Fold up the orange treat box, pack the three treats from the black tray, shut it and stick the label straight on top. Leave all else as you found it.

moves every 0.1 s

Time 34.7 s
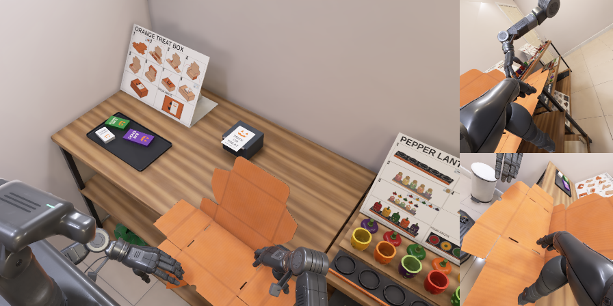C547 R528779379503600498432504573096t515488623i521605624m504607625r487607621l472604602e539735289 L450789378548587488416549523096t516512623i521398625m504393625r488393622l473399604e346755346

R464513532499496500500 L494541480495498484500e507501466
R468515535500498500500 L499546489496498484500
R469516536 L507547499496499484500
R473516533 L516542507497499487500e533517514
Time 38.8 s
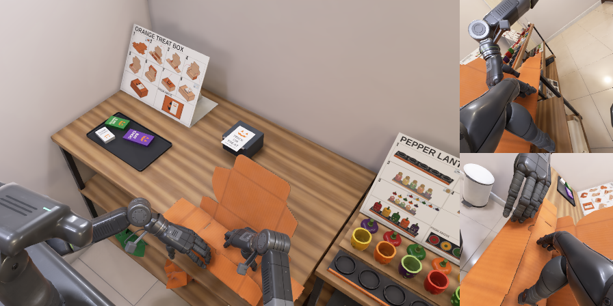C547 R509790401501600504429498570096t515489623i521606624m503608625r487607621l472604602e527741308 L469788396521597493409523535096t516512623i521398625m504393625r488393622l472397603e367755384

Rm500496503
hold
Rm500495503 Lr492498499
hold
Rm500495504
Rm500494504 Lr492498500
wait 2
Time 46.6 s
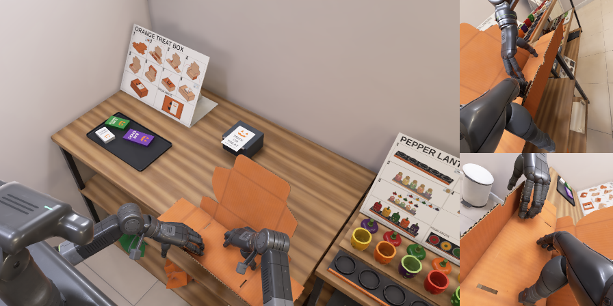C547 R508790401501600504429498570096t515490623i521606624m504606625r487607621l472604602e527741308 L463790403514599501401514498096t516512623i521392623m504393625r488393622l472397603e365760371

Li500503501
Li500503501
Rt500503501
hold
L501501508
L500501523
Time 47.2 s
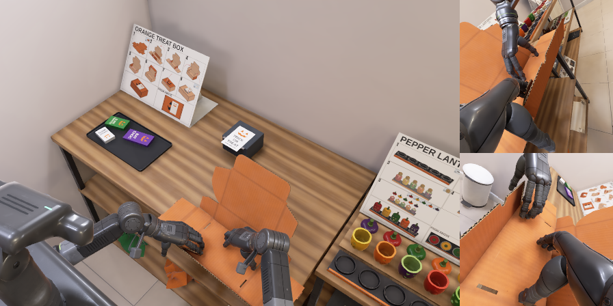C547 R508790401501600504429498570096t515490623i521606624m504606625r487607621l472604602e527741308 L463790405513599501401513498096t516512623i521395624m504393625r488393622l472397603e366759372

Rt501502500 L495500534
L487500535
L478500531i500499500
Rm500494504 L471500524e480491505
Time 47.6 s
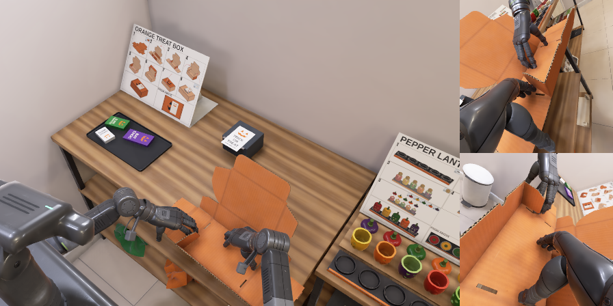C547 R508790401501600504429498570096t516490623i521606624m504607625r487607621l472604602e527741308 L456790419514599501401514498096t516512623i521394624m504393625r488393622l472397603e363756379

Rt500503501 L471497523500501500500e482490507
L476490531500504501500e489487519
L485486532500505502500
L494492520
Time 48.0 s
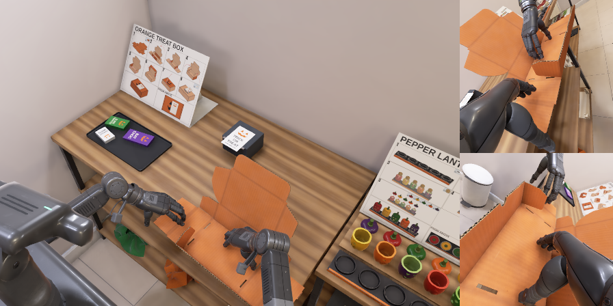C547 R508790401500600504429497571096t515490623i521606624m504606626r487607621l472604602e527741308 L447786430512599501401512503096t516512623i521394624m504393625r488393622l472397603e358751385

hold
Rm500495503 L501500501
hold
Rt500502500m500495502
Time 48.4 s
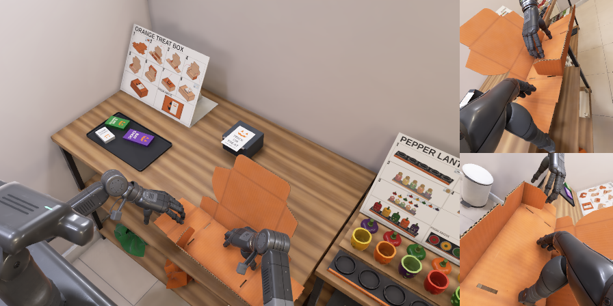C547 R508790401500600504429498571096t515491623i521606624m504607626r487607621l472604602e527741308 L446786430512599501401512503096t516512623i521394624m504393625r488393622l472397603e358750386

L505499513500502501500
L512497532500505502500
Rt501502501m500494502 L517495546500506503500
L520495548500507503500
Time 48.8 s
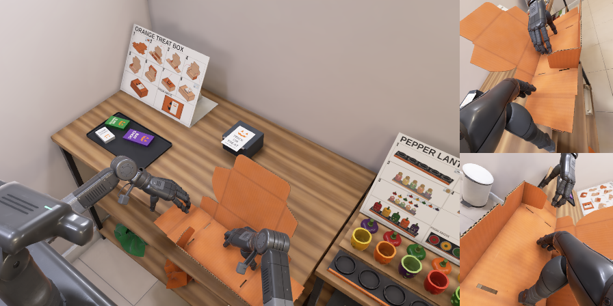C547 R508790401501600504429498571096t515490623i521606624m504606625r487607621l472604602e527741308 L451784444509600500401509510096t516512623i521394624m504393625r488393622l472397603e366748396

L523497546500507503500
L527499543501507503500
L532501538501507503500
Rt500502500m499495504 L538503532501506503500
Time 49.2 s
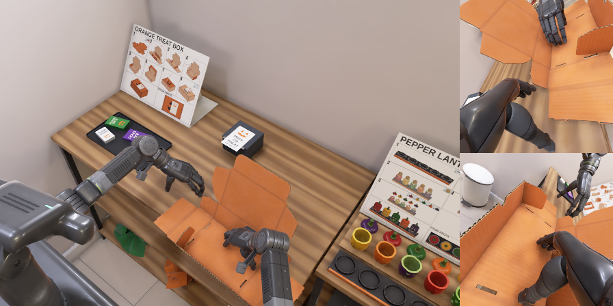C547 R508790401501600503429498570096t516490623i521606624m504606624r487607621l472604602e527741308 L463784461505600499402505521096t516512623i521394624m504393625r488393622l472397603e387739409

L541507516501506503500
Rm499496504 L540510495501507503500
L522510479501505502500
L494506473501502501500
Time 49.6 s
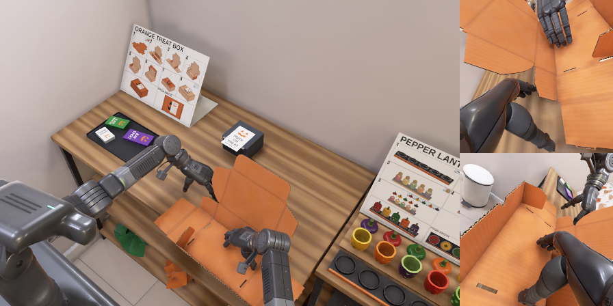C547 R509790401500600504429498570096t516491623i521606624m504607625r487607621l472604602e527741308 L475787458501600500404501529096t516512623i521394624m504393625r488393622l472397603e404733412

L477503470
L476500467500500500500
L480501463
L484501461499500501500
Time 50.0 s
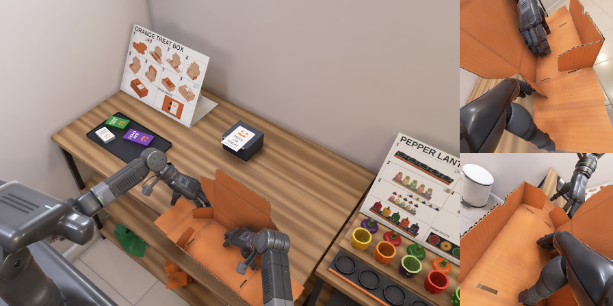C547 R508790401500600504429498570096t515490623i521606624m504606625r487607621l472604602e527741308 L465787443501600501404501529096t516512623i520394624m504393625r488393622l472397603e387743405

Rl500501500 L492501462
L504501462499501501500
L515501463
L523501466
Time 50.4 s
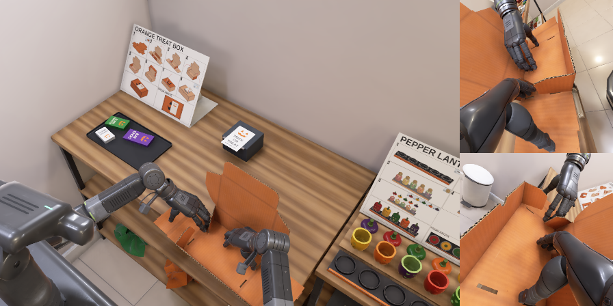C547 R508790401500600504429498570096t515490623i521606624m504606625r487607621l473603603e527741308 L467787426500600500404500529096t516512623i521394624m504394625r488393622l472397603e380749398

L530501475
L535500487
Rm500495502 L529500496500500500500
hold
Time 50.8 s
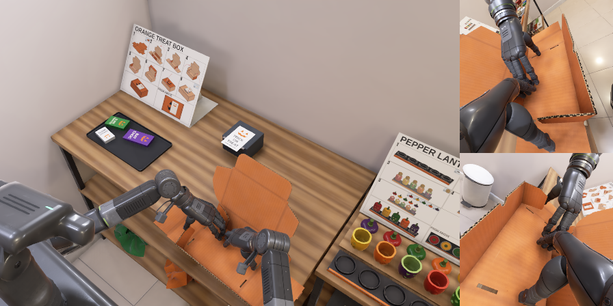C547 R508790401500600504429498570096t515490623i521606624m504607625r487607621l473603603e527741308 L479787421500600500404500529096t516512623i521394624m504394625r488394622l472397603e389750397

L503501501
Rt501502500 Lr500499499
Rm500495503
Lr499498499
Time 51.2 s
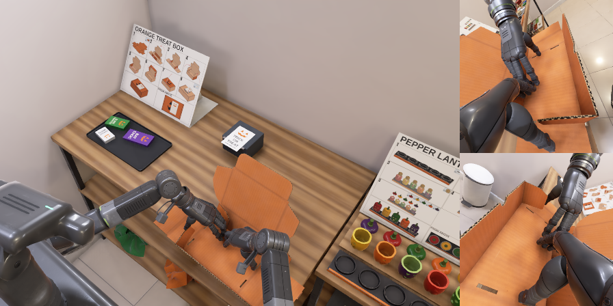C547 R508790401501600503429498570096t515490622i521606624m504607625r487607621l472603603e527741308 L479787420500600500404500529096t516512623i521394624m504394625r488394621l472397603e390750396

Lr500499500
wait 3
Rm500494504
Lr499500500
L490501504
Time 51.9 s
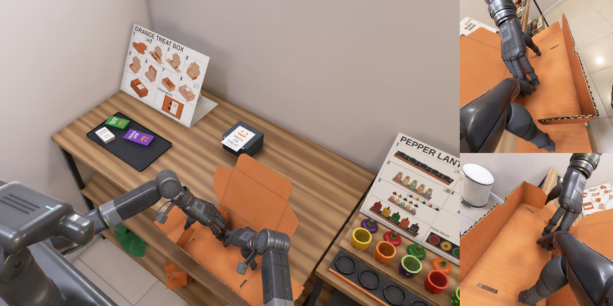C547 R509790401501600504429498570096t516491622i521606624m504607625r487607621l472603603e527741308 L479787421500600500404500530096t516512623i521394624m504394625r488393621l472397603e390750396

L475501507
L467501516
L470500527
L477500536
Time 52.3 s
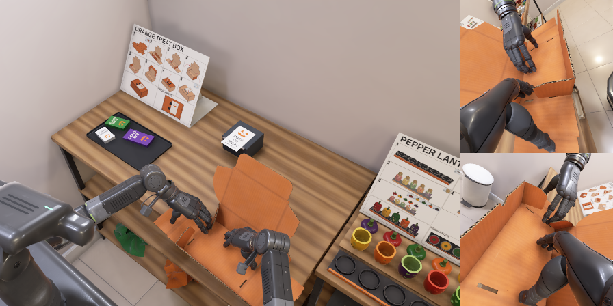C547 R508790401501600504429498570096t515491622i521606624m504607625r487607621l472603603e527741308 L466787428500600501404500529096t516512623i521394624m504394625r487393622l472397603e380749398

L486501540
L488494534r501500500
Rm500493503 L486484521
L487483511
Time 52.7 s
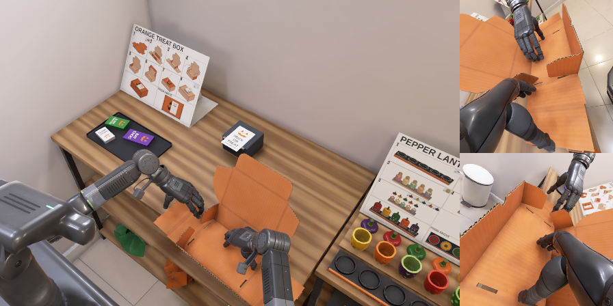C547 R509790401500600504429498570096t516491622i521606624m504607625r487607621l472603603e527741308 L460783440500600500404500529096t516512623i521394624m504394625r488393621l472397603e379744403

hold
hold
hold
hold
Rm499493503
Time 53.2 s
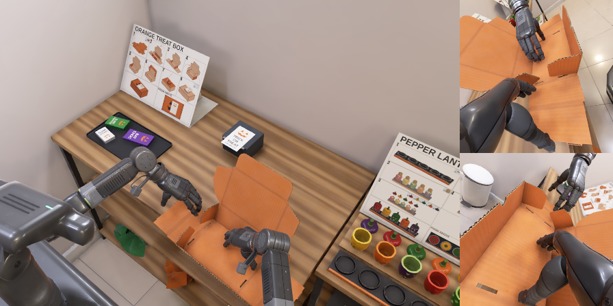C547 R508790401501600504429498570096t516490622i521606624m504607625r487607621l472603603e527741308 L459782440500600500404500529096t516512623i521394624m504394625r488393621l472397603e378744404

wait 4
Rm499493502
hold
hold
R501520494493500497500m500493503
L501500501
hold
hold
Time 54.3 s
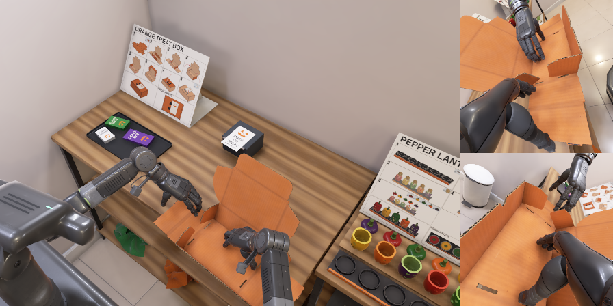C547 R508790401501600503429498570096t515490622i521606624m504606625r487607621l472603603e527741308 L459782440500600500404500529096t516512623i521394624m504394625r488393621l472397603e378744404

Rm500493504
hold
hold
hold
hold
Rm500494504
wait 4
Rt500502501
hold
Rm500494503
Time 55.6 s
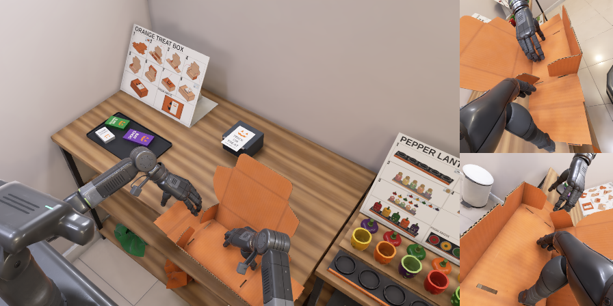C547 R508790401500600504429497570096t516490623i521606624m504606626r487607621l472603603e527741308 L459782440500600500404500529096t516512623i521394624m504394625r488393621l472397603e378744404

Rt500502500
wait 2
R501502494t499514503i500491501m500493500r500494500l500495503 L504505500500506501500t499495501i500505501m500506500r500506500l500504502
R502485492493500498500t499518502i500485501m500488500r500488500l500491505 L507509499501513502500t499489501i500511501m500511500r500511500
R510476490495505503500t500517501i500486500r500487500l500490505 L508510498501516503500t500492501i500507501m500511500r500511500l500505502
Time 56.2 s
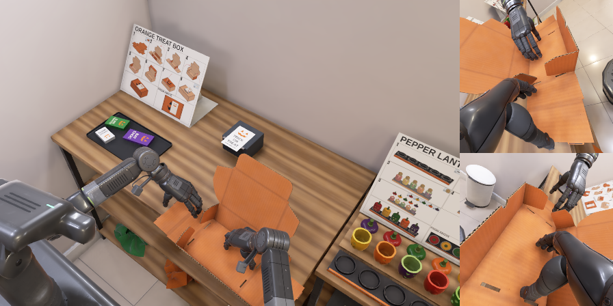C547 R508788399501600500429501570082t515501624i521596625m504600626r487601621l472599605e528740308 L460784441499600501407499538092t515507624i521400625m504399625r488399622l473402605e380743405

R518475486499509510500t500510500i500488500m500491499r500487500l500490504 L507509497501516503500t500494500i500505500m500505500r500505500l500503501
R521479481501511514500t500501500i500494500m500489500r500487500l500490502e513497475 L504511497501510502500t500496501r500502500
R522481479502512515500t500499500i500494500m500488500r500494500l500495501 L501514497t500489501i500506500m500502500
R523483480501513515500t500501500i500496500m500495500r500495500l500498500 L499517498t500498500i499500500m500501500
